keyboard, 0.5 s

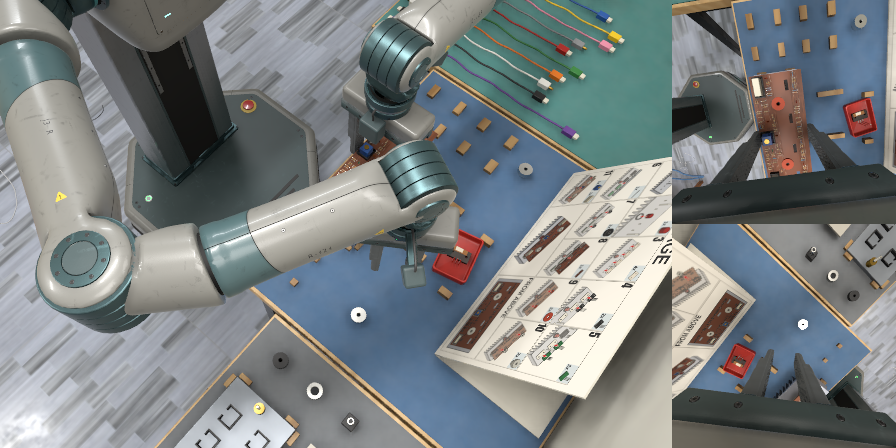R 87 803 285, 0 100 1, -99 0 13, 38. L 75 824 467, 0 100 0, 77 0 -64, 83. Base. Camera 920, 0 92 40, 100 0 0

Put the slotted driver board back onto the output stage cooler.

L> f10 x10
